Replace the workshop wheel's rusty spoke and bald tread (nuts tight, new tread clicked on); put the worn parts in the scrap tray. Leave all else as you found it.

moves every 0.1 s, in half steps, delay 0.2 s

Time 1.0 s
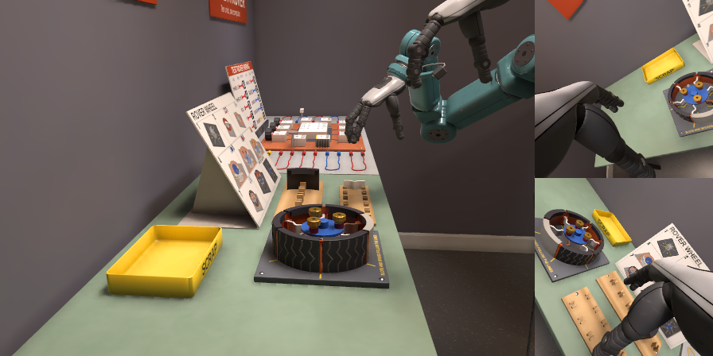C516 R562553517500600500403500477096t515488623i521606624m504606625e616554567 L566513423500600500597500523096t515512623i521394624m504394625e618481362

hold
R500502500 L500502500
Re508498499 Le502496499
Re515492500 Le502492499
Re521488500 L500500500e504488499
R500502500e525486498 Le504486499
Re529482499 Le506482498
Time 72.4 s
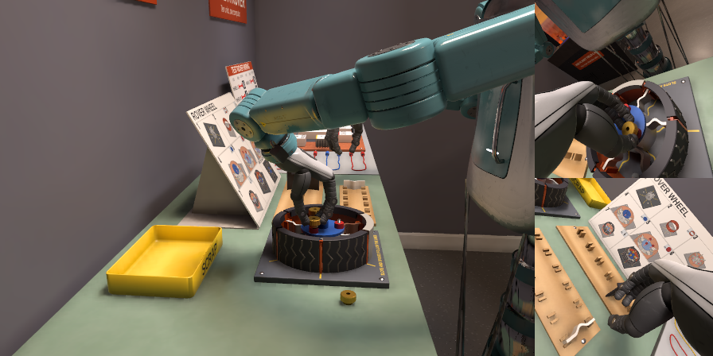C516 R552570562500600500402500478024t515527624i524566625m506566625e644539574 L520577452500600499416499446016t515469624i524438625m506437624e541513390

L500500500501400502500
L498500501500412500500
L500500500502418499500
L500500500502422499500e517500467
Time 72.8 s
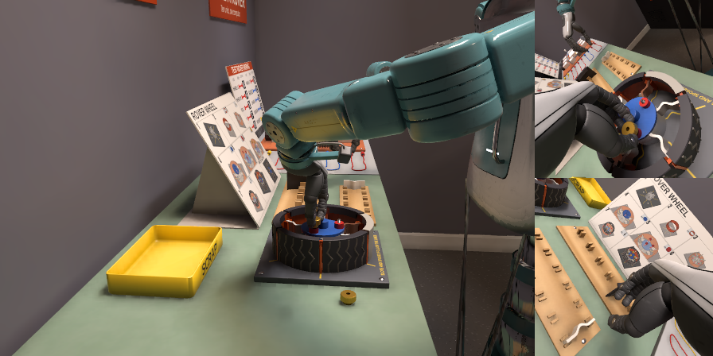C516 R552570562500600500402500478024t515527624i524566625m506566625e644539574 L520577452500600498487498401016t515469624i524438625m506438624e547511367

L500500500502424499500
L500500500500422500500
L500500500500414500500
L498500501501404502500
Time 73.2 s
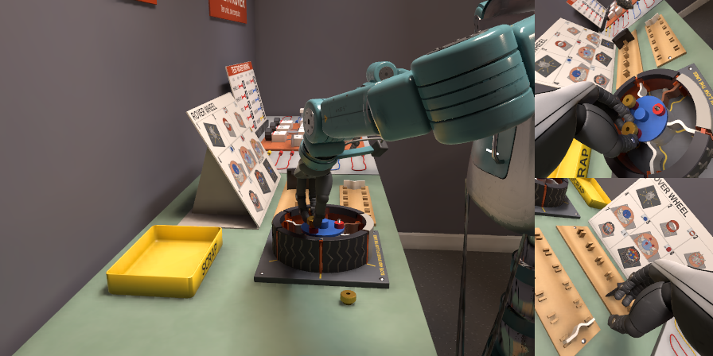C516 R552570562500600500402500478024t515527624i524566625m506566625e644539574 L521577452501600499535499406016t515469624i524438625m506438624e550511363

L498500501501394502500
L498500501501388502500
L498500501501386502500e491552585
L498498501498390501500
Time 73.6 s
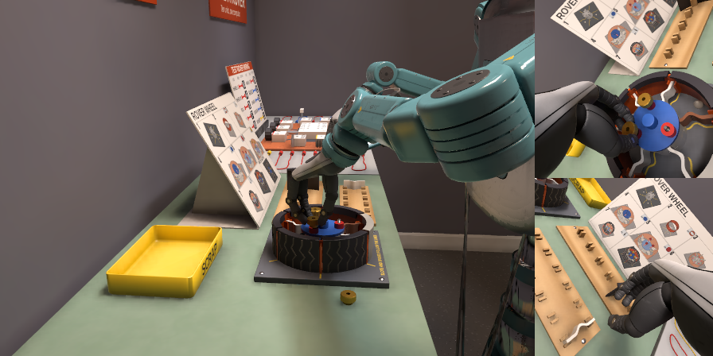C516 R552570562500600500402500478024t515527624i524566625m506566625e644539574 L521577452501600500586499449016t515469624i524438625m506438624e552522367

L498498501498426501500
hold
L499500498498494501500
hold
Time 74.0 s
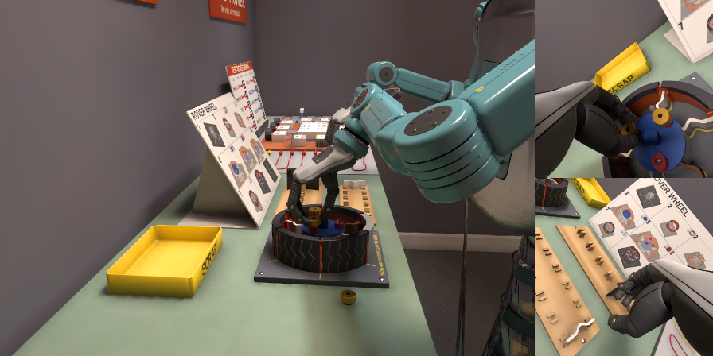C516 R552570562500600500402500478024t515527624i524566625m506566625e644539574 L521577452500600502598500520016t514469624i524439625m506438624e551532383

hold
L498500501497502499500t502489497i499506499m500504499
L498500501497504499500t500499500i500501500m500501500
L497500499500506500500t500501500i500499500m500499500
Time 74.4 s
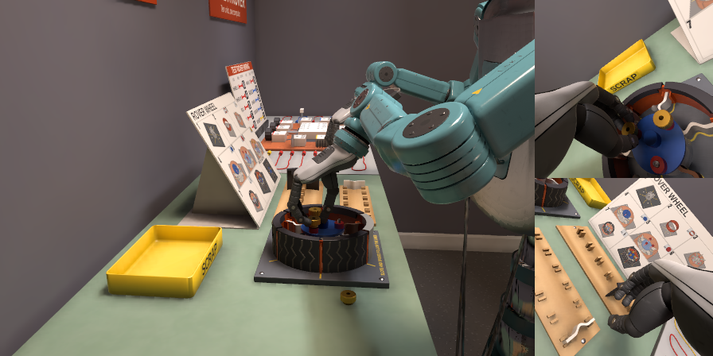C516 R552570562500600500402500478024t515527624i524566625m506566625e644539574 L521577452500600501598500521016t514469624i524439625m506438624e551532383

L499500498500514500500t500501500i500498500m500498500
L500500500499550498500t500501500i500497500m500497500
L500502500497588499500t500501500i500497500m500497500e501458424
L499500498500608500500t500502500
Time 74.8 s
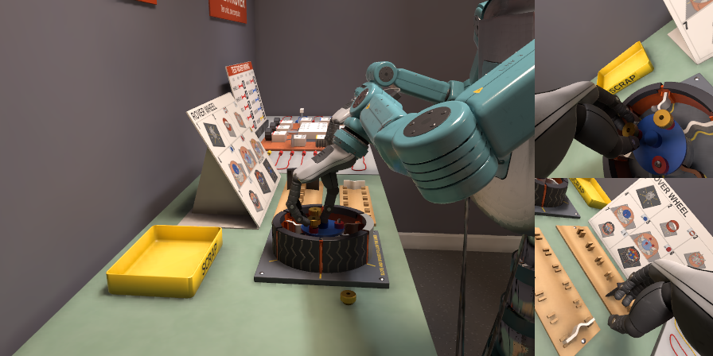C516 R552570562500600500402500478024t515527624i524566625m506566625e644539574 L520577452500600501599500515020t514472624i525437625m506437624e551531382

L499500498500614500500t500501499
L502500499499610498500e499440444
L502500499501604497500t501500500i500498500m500499500e485428467
L499500498502592499500t501501501
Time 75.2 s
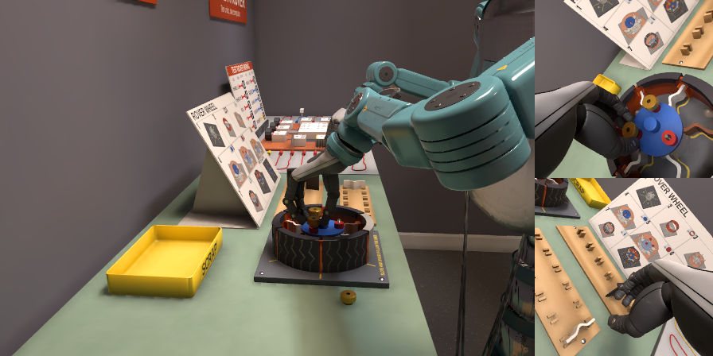C516 R552570562500600500402500478024t515527624i524566625m506566625e644539574 L520577452501600499585499447025t514474624i525434625m506434624e552522367

L496498499502580499500i499498500m501498501
L496498499502574499500
L496498501502574499500
L498500501499578498500
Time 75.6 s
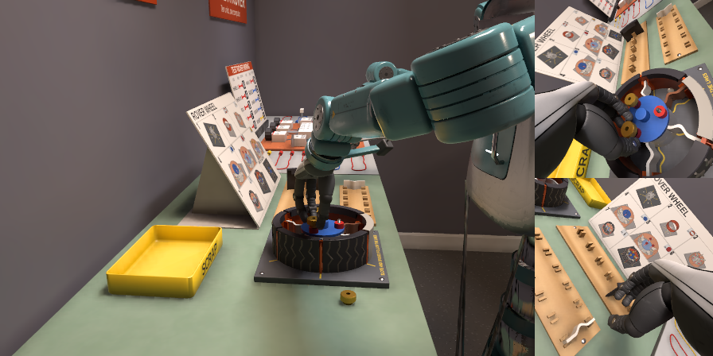C516 R552570562500600500402500478024t515527624i524566625m506566625e644539574 L521578452500600499533499406027t515475624i524432625m506433625e549510363

L499498503499582498500
L501498502502594499500
L501500502502606499500
L501500502500612500500
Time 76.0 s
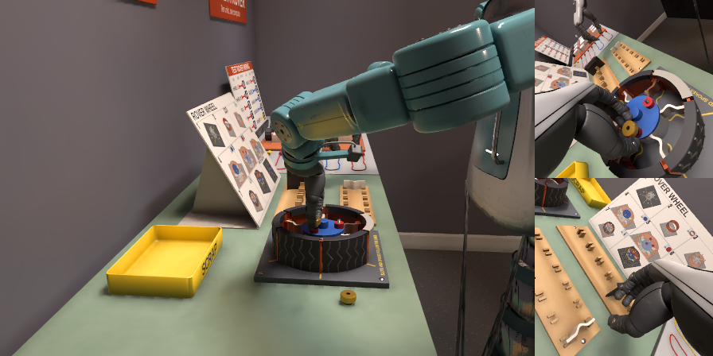C516 R552570562500600500402500478024t515527624i524566625m506566625e644539574 L520577452500600498478499402028t515475625i524432625m507432625e546510370

L501500502500614500500
L501500502498614501500e484488621
L500500500498614501500
L500500500497614503500
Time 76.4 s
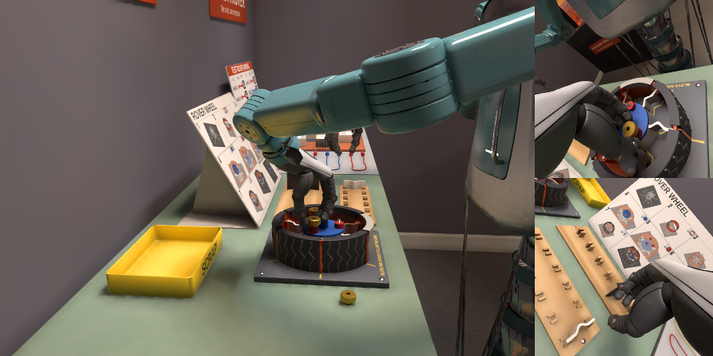C516 R552570562500600500402500478024t515527624i524566625m506566625e644539574 L520577452500600501411501455028t515475625i524432625m507432625e540512396

L500500500497614503500e508484592
L497500499497614503500
L497500499499612503500
L499502498498578501500
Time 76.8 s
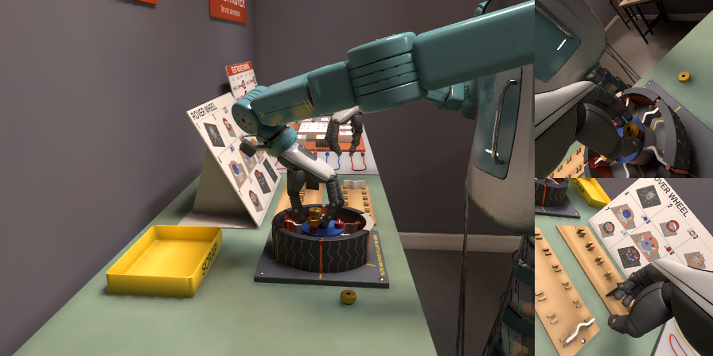C516 R552570562500600500402500478024t515527624i524566625m506566625e644539574 L520577452500600501406500535028t515475625i524432625m507432625e541509415

L497500499
L497500499499506503500
hold
L500500500
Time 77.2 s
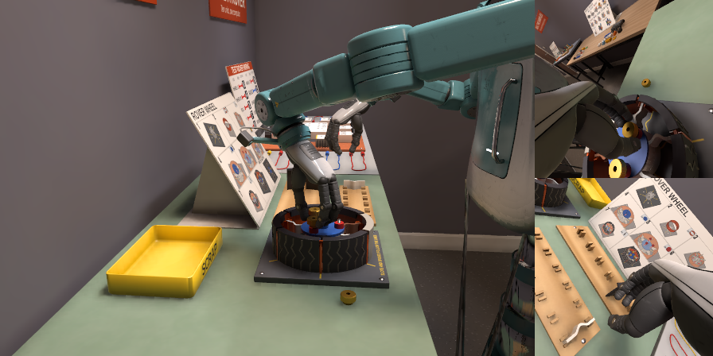C516 R552570562500600500402500478024t515527624i524566625m506566625e644539574 L520577452500600500431500572028t515475625i524432625m507432625e542508418

Lt500494500i500504500m500505500e498492501
L500500500500498500500i500505500
L500500500500496500500t500494500m500506500
L500500500500494500500t500500499i500505500m500503500
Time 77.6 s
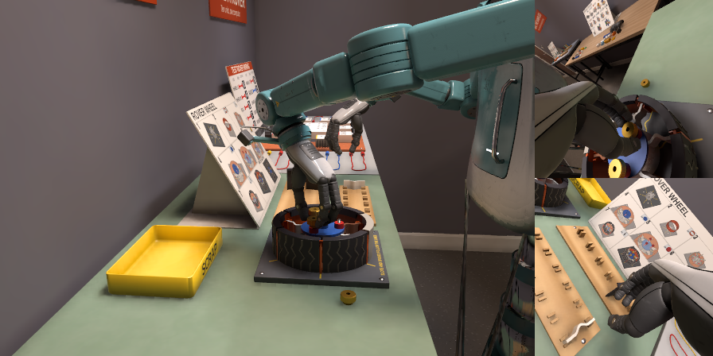C516 R552570562500600500402500478024t515527624i524566625m506566625e644539574 L520577452499600500431500572026t515474625i524433625m507433626e541507417

L500500500500478500500t500496499i500501500m500502499
L500500500500438500500t501488496i499504498m499505497
L498500501500404500500t502480494i499507497m499509496
L500500500500390500500t502485496i499507498m499508497e492512444
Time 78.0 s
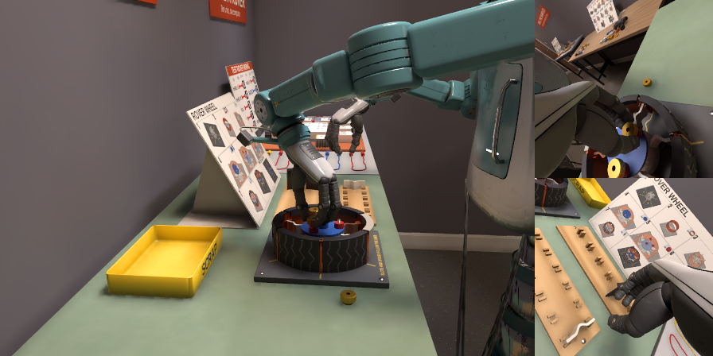C516 R552570562500600500402500478024t515527624i524566625m506566625e644539574 L520577452499600500422499563019t515471624i524437626m507436626e541508416

L500500500500388500500t502484495i499508498m500508497
L500500500502386499500
L500500500502386499500e503512386
L499500498502388499500t501483495
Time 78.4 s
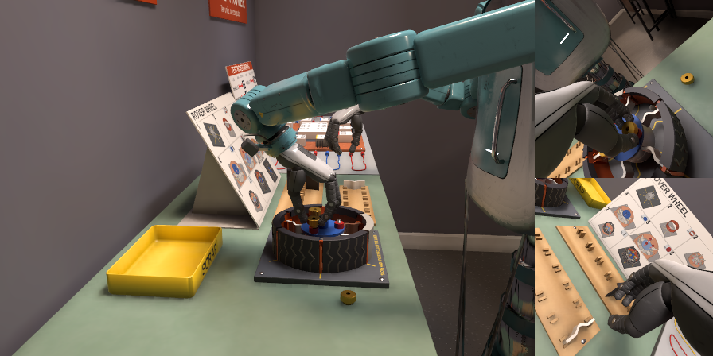C516 R552570562500600500402500478024t515527624i524566625m506566625e644539574 L520577452499600499400499499017t515469624i524437625m506437625e540510406

L500500500500388500500t502481494i498509497m499509496
L500500500500386500500t502480493i498510497m499510496e526496391
L500500500502392499500
L500500500502404499500
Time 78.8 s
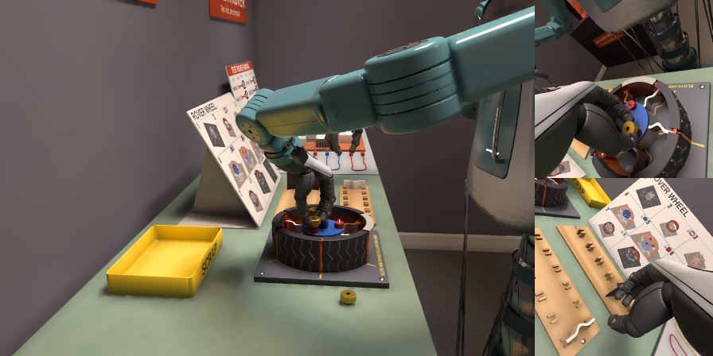C516 R552570562500600500402500478024t515527624i524566625m506566625e644539574 L520577452500600499433499426017t515468624i524437625m506437625e543513382

L498500501502416499500
L500500500502422499500
L500500500502424499500
L501500502500426500500
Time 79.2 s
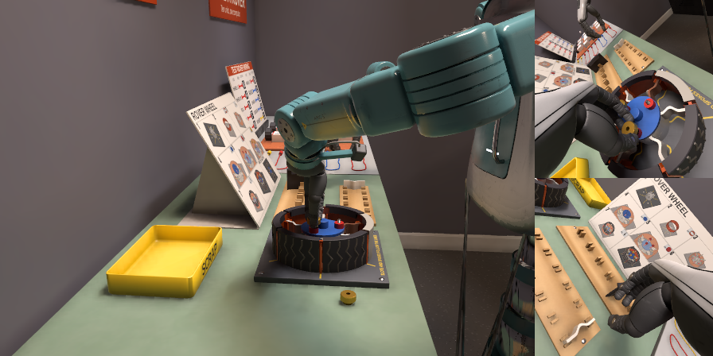C516 R552570562500600500402500478024t515527624i524566625m506566625e644539574 L520577452500600499505499400016t516468624i524437625m506437625e548509365

L501500502500424500500
L501500502500414500500
L498500501501402502500
L498500501501394502500
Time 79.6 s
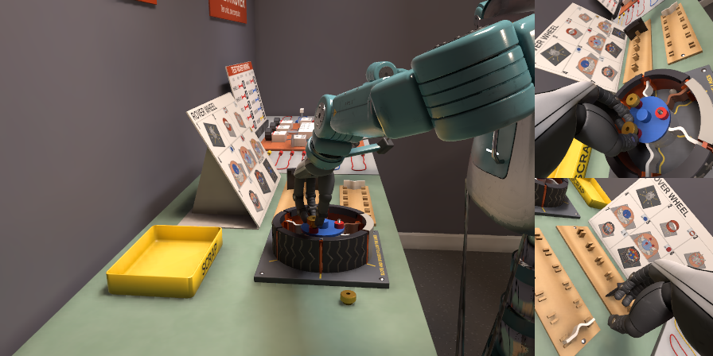C516 R552570562500600500402500478024t515527624i524566625m506566625e644539574 L521577452501600499549499413016t515468624i524437625m506437625e550511363

L496500501501388502500
L496500501500386500500e490554587
L498500501498392501500
L498498501498430501500
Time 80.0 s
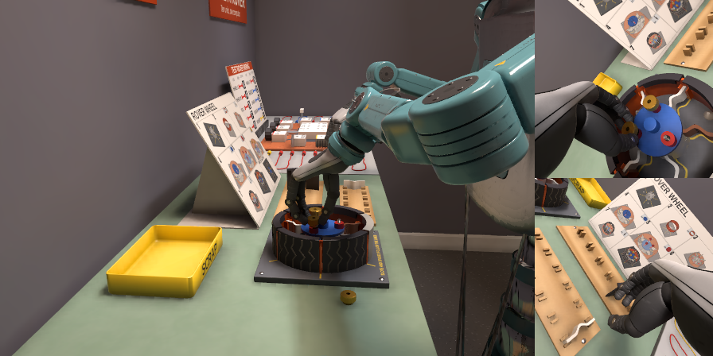C516 R552570562500600500402500478024t515527624i524566625m506566625e644539574 L521577452501600501595500469016t515469624i524437625m506437625e551524371

L498498501498472501500
hold
hold
hold
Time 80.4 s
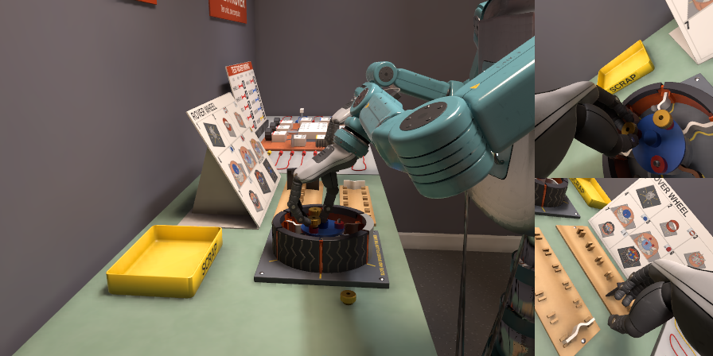C516 R552570562500600500402500478024t515527624i524566625m506566625e644539574 L521577452500600502598500520016t515469624i524438625m506438625e550530383

L497500499t501490497i499504498m500504498
L497500499498504501500t501500500i500500501m500501500
Lt500501500i500499500m500499500
L499500498499512498500t500501500i500498500m500498500
L500500500499550498500t500501500i500498500m500497500
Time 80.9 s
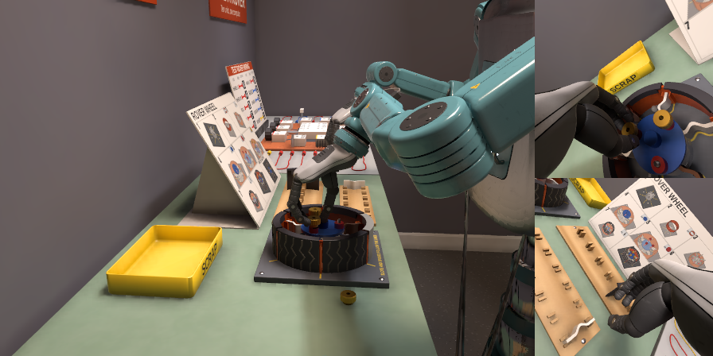C516 R552570562500600500402500478024t515527624i524566625m506566625e644539574 L520577452499600501598501519019t515471624i524437626m506437625e550530383

L499502498497588499500t500501500i500497500m500497500e503456423
L499502498498608501500t500502500i500497500m500497500
L501500497500612500500t500502499
L502500499501608497500
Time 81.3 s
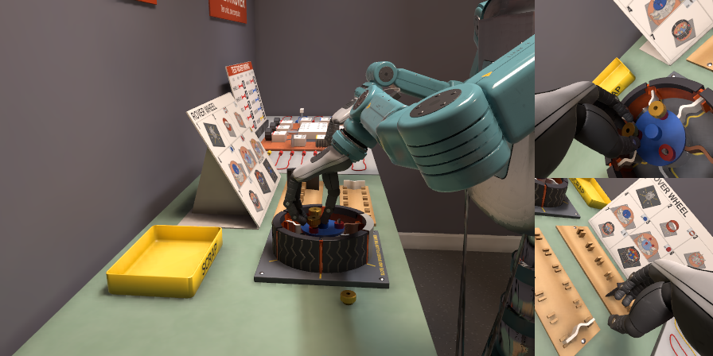C516 R552570562500600500402500478024t515527624i524566625m506566625e644539574 L520577452500600500597500476024t515473625i524435625m506434625e550526375

L500500500501602497500t500501500i500499500e488430468
L497500499501590497500
L497498497502578499500i500499500m501499500
L497498499502572499500
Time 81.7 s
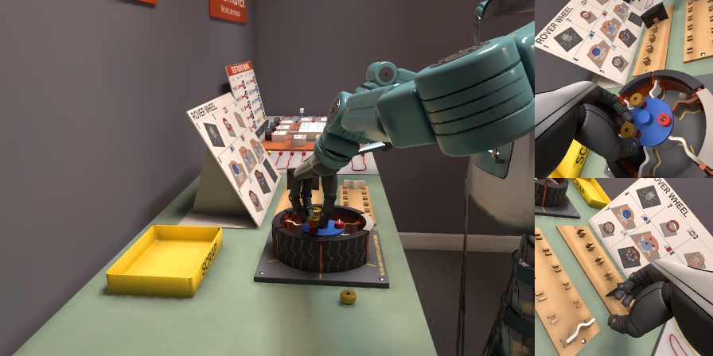C516 R552570562500600500402500478024t515527624i524566625m506566625e644539574 L521577452501600499547499412027t515475624i524432625m506433625e549510363

L496500499500572500500
L496500501500574500500
L499500503500578500500e493540538
L503498501499588498500
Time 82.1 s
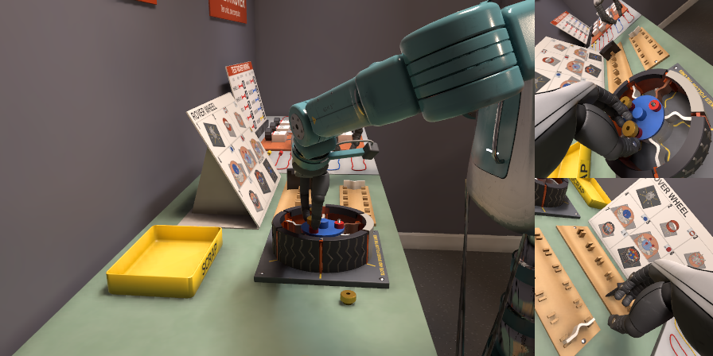C516 R552570562500600500402500478024t515527624i524566625m506566625e644539574 L520577452500600499503499400028t515475624i524432625m507432625e547506365

L503500501499600498500
L501500502500610500500
L501500502500614500500
L498500501500614500500
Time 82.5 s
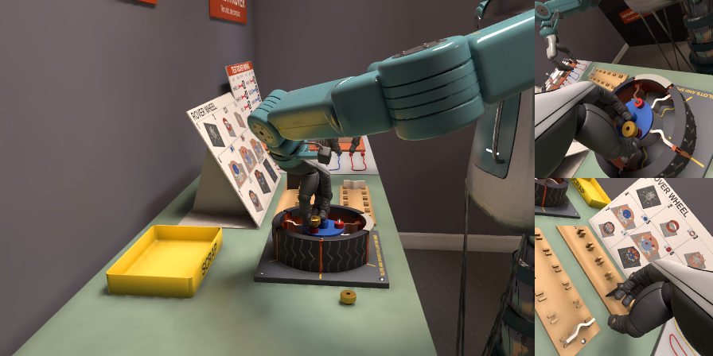C516 R552570562500600500402500478024t515527624i524566625m506566625e644539574 L520577452500600500433500426028t515475624i524432625m507432625e543513382

L498500501498614501500e487476622
L500500500497614503500
L498498501497614503500
L497500499499614503500e508482577
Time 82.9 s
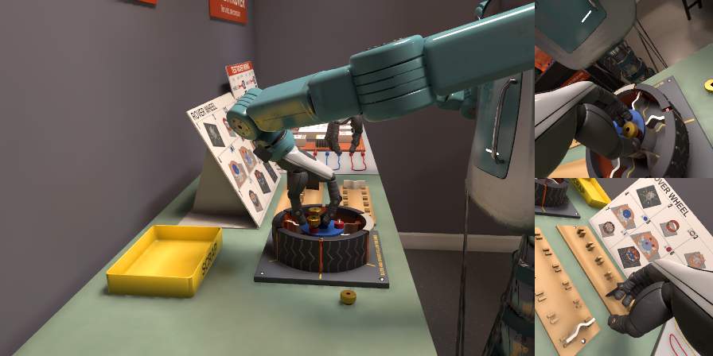C516 R552570562500600500402500478024t515527624i524566625m506566625e644539574 L520577452501600501401501489028t515475624i524432625m507432625e540512400

L497500499497614503500
L497498499497590503500
L500500500498546501500
hold
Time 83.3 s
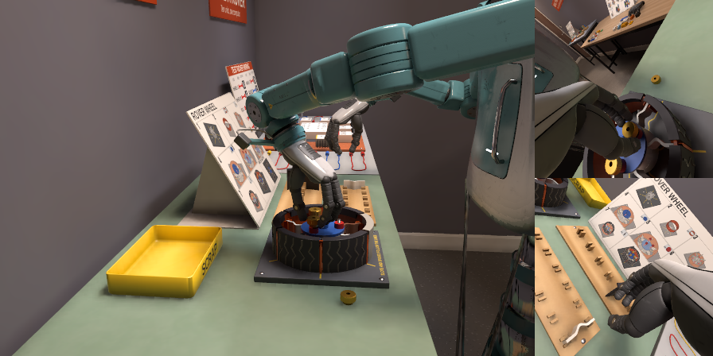C516 R552570562500600500402500478024t515527624i524566625m506566625e644539574 L520577452500600500423500564028t515475624i524432625m507432625e541508416

hold
hold
L498500501501498502500t500497500i500502500m500503500
L498500501501496502500t500495500i500505500m500505500
Lt500495500m500505500
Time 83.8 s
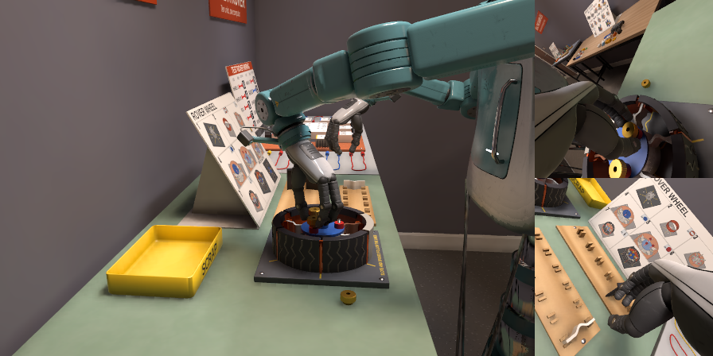C516 R552570562500600500402500478024t515527624i524566625m506566625e644539574 L520577452500600500431500572028t515475624i524432625m507432625e541507418

L500500500500488500500t500495500i500505500m500505500
L500500500500450500500t500499500i499500500m499500500
L500500500500412500500t501493498i499503499m500504498e495510472
L500500500500392500500t502486495i499507497m499508496
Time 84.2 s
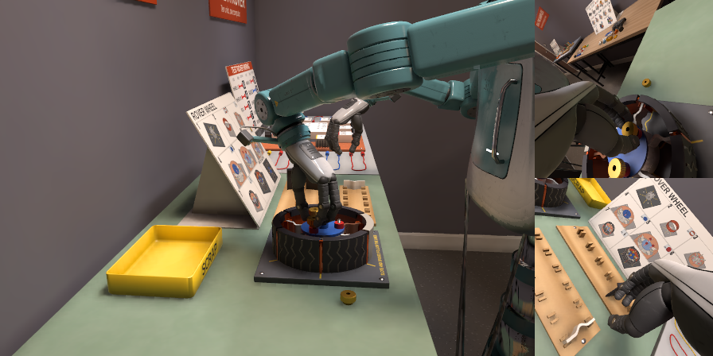C516 R552570562500600500402500478024t515527624i524566625m506566625e644539574 L520577452499600500425500566020t515471625i524436626m507436626e541508417

L499500498500386500500t503480493i499511497m500510496
L499500498500386500500e494510403
L499500498500388500500i498510497
L499498498502388499500
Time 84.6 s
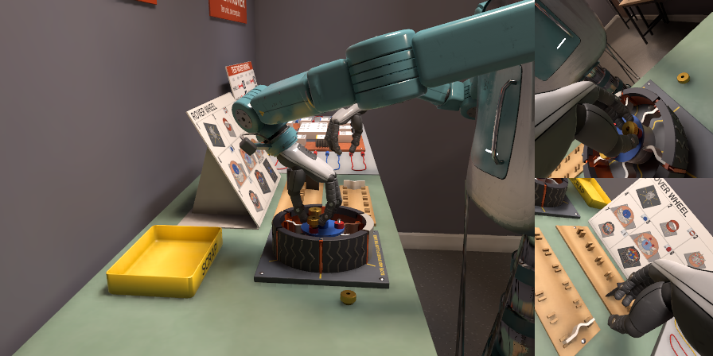C516 R552570562500600500402500478024t515527624i524566625m506566625e644539574 L520577452499600499400499504017t514469624i524437625m506437625e540510407

L499498498502386499500e518504381
L499500498502386499500
L500500500503388501500
L500500500501400502500e523480421
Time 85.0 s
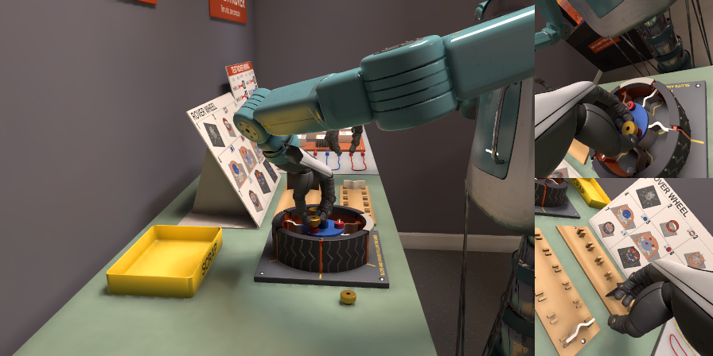C516 R552570562500600500402500478024t515527624i524566625m506566625e644539574 L520577452500600498429499430016t514468624i524437625m507437625e542512384

L500500500501414502500
L500500500502422499500
L502500499502426499500e513494469
L502500499502426499500
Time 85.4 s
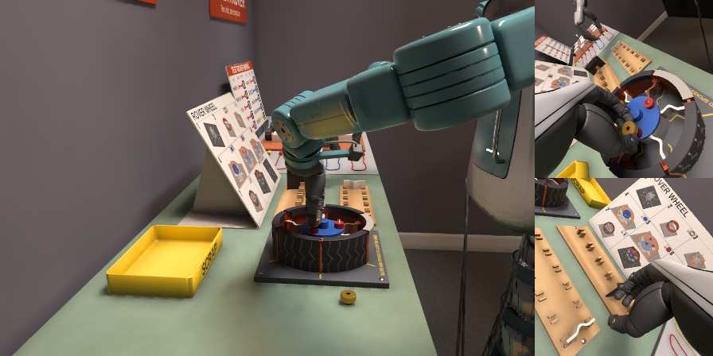C516 R552570562500600500402500478024t515527624i524566625m506566625e644539574 L520577452500600498494498400016t515469624i524437625m507438625e546508368

L501500502502424499500
L501500502500416500500
L501500502500406500500
L499500503500396500500
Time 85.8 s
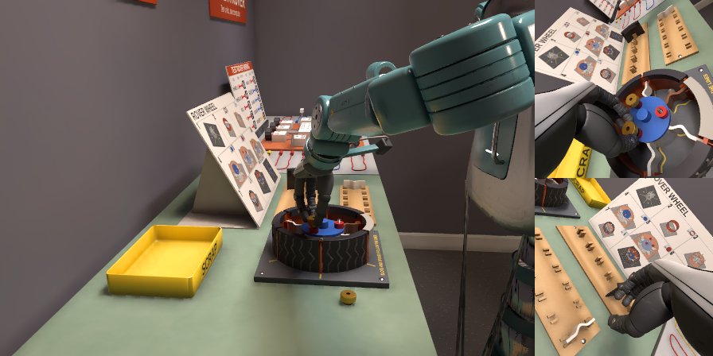C516 R552570562500600500402500478024t515527624i524566625m506566625e644539574 L520577452501600500546499411016t514469624i524437625m507438625e549510363

L499498503500390500500e496556560
L498498501499386503500
L498498501499386503500e491548595
L498498501498418501500
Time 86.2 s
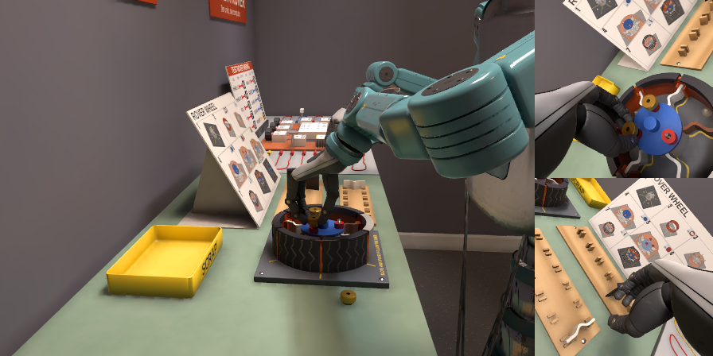C516 R552570562500600500402500478024t515527624i524566625m506566625e644539574 L521577452501600501593499464016t514469624i524437625m507438625e550521369

L498498501498462501500
Lt505480493
hold
hold
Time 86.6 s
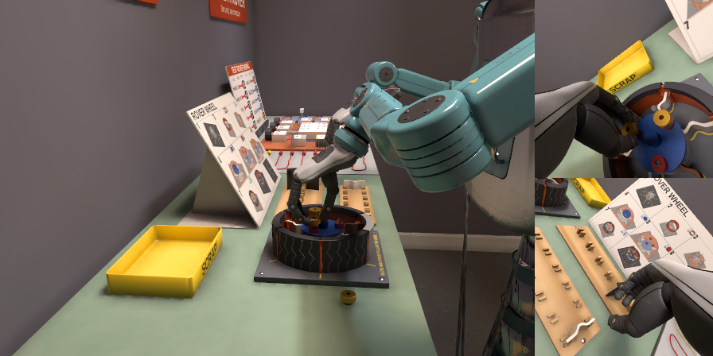C516 R552570562500600500402500478024t515527624i524566625m506566625e644539574 L521577452500600502598500520017t513469624i524438625m507438625e549528383

L498498501497502499500t503487496i499506498m500505498
L498498501497504499500t501497500i500501500m500501500
L498498501500506500500t500501500i500499500m500499500
L498500501500512500500t500501500i500498500m500498500
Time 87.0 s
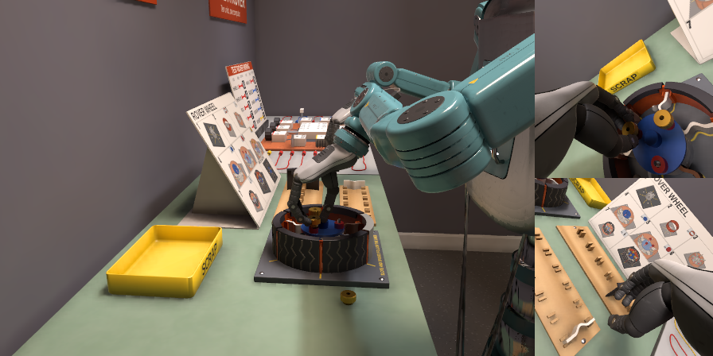C516 R552570562500600500402500478024t515527624i524566625m506566625e644539574 L521577452500600501598500520017t514470624i524438625m507438625e549528383

L498500501497548499500t500501500i500498500m500498500
L500502500497588499500t500501500i500497500m500497500e503460425
L501502497500610500500t500501499
L501500496500614500500t500501499
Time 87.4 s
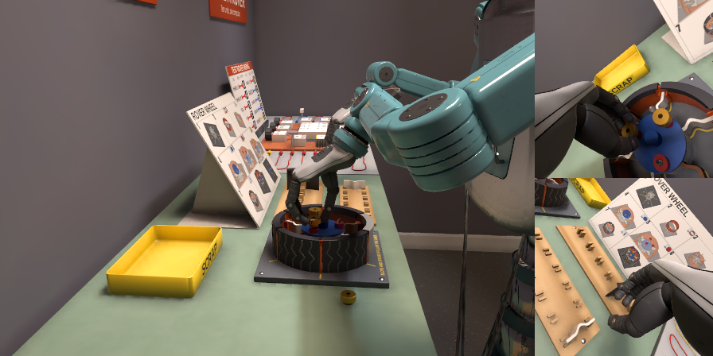C516 R552570562500600500402500478024t515527624i524566625m506566625e644539574 L520577453500600500600500495023t514473624i524436625m507435625e549524375

L501500497499608498500e501440445
L500500500501600497500i500499500m500499500e488430470
L497500499501588497500t501500500
L497498497502578499500i500499500m500499500
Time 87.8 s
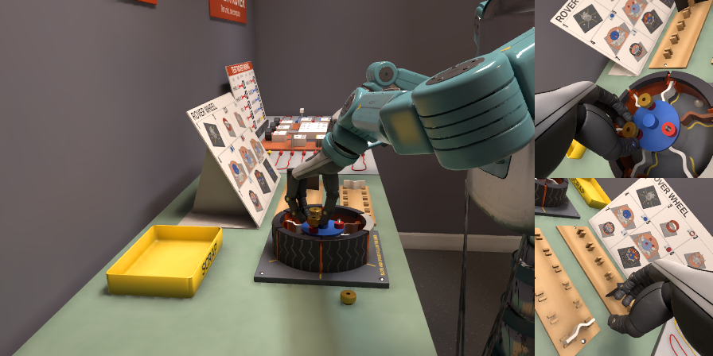C516 R552570562500600500402500478024t515527624i524566625m506566625e644539574 L521577452500600499573499432025t514474624i524434625m507434625e550516365

L497498499502570499500t501500501i500499500m500499500
L496500501500570500500
L498500501499572498500e492522528
L498500501499576498500e495542535
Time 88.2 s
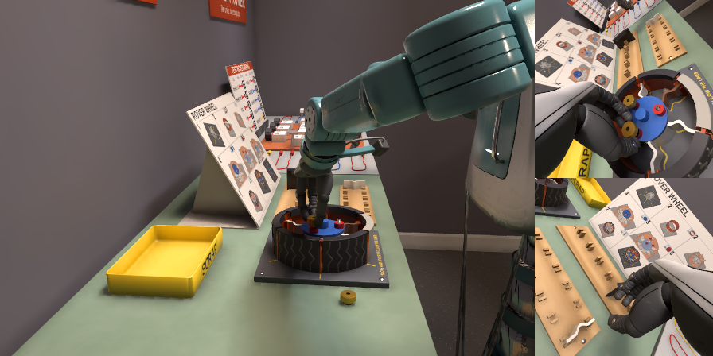C516 R552570562500600500402500478024t515527624i524566625m506566625e644539574 L520577452500600499523499403027t515474624i524433625m507432625e547505364

L502500499501586497500
L501500502502600499500
L501500502501610502500
L501500502498614501500
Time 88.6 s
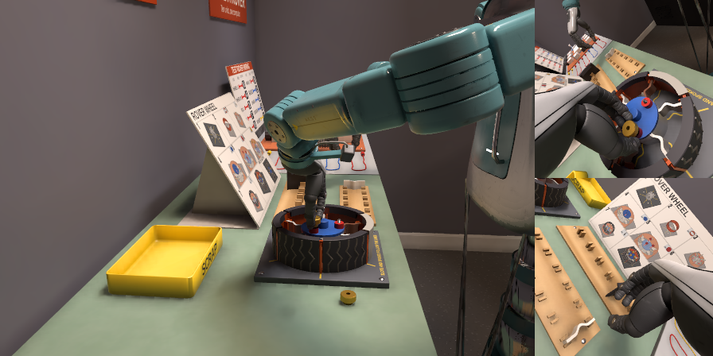C516 R552570562500600500402500478024t515527624i524566625m506566625e644539574 L520577452501600499460500408027t515474625i524432625m507432625e544512376

L501498502498614501500e480488620
L501500502498614501500e486478620
L498500501499614503500
L497500499499614503500
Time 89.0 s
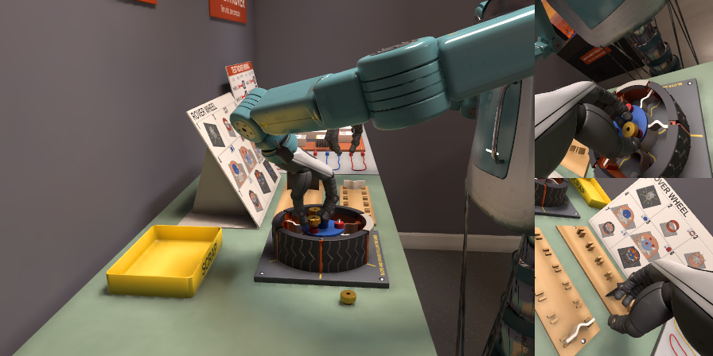C516 R552570562500600500402500478024t515527624i524566625m506566625e644539574 L520577452501600500410501457027t515474625i524432625m507432625e540512394

L497500499497614503500e509482581
L497500499497614503500
L497498499497594503500
L500500500499550503500
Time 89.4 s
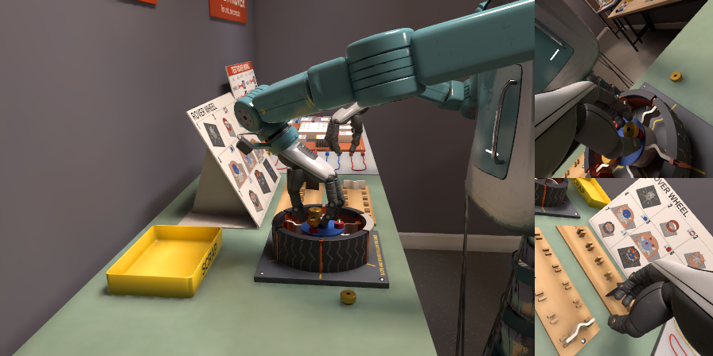C516 R552570562500600500402500478024t515527624i524566625m506566625e644539574 L521577452501600501407500537027t515474625i524432625m507432625e541509414

L497500499
L497500499498502501500
hold
hold
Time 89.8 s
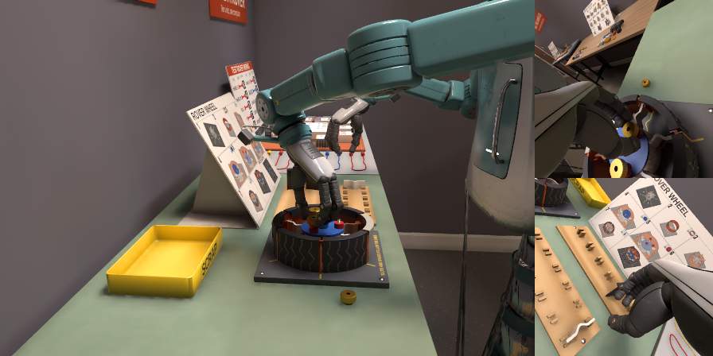C516 R552570562500600500402500478024t515527624i524566625m506566625e644539574 L520577452500600500431499572027t515474625i524432625m507432625e541507417

L500500500500498500500t500497500i500501500m500502500
L500500500500496500500t500494500i500504500m500504500
L500500500501494502500m500504500
L500502500501486502500t500495500i500504500m500505500
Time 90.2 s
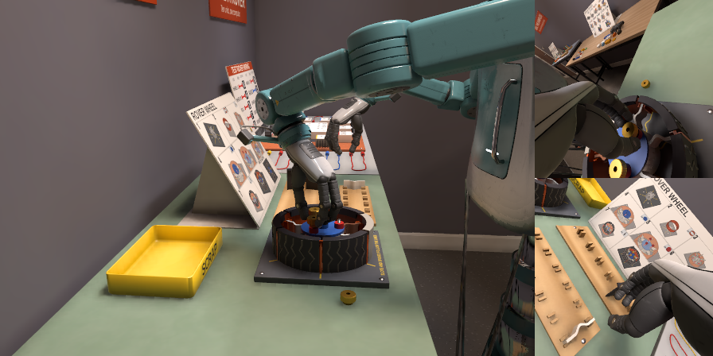C516 R552570562500600500402500478024t515527624i524566625m506566625e644539574 L520577452500600499431500572026t515474625i524432625m507432625e541507418

L500502500502452499500t500501499i500504500m499500500
L500502500502412499500t501496499i500501500m500501500
L499502498500392500500t502488497i499504499m500505498
L499500498500388500500t502483495i498505498m500507497e491512427
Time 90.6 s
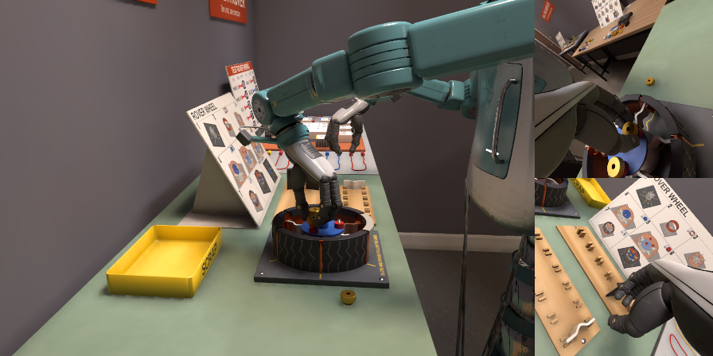C516 R552570562500600500402500478024t515527624i524566625m506566625e644539574 L520577452499600500415499553020t514471624i524436625m506435625e541509414

L500500500500386500500t502483495i498507498m499508497
L500500500502386499500t502481494i499508497m499508497
L500500500502386499500t502480493i499510497m500509496e508510382
L500500500502388499500
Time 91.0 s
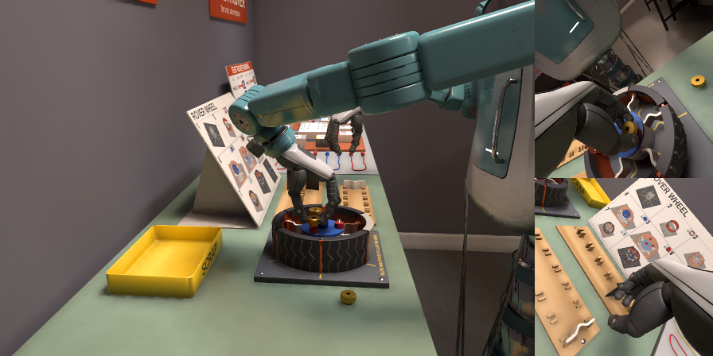C516 R552570562500600500402500478024t515527624i524566625m506566625e644539574 L520577452499600499404499474017t515468624i524436625m506436625e540512396

L502500499502388499500
L502500499502388499500e529492400
L500500500502400499500
L500500500502414499500
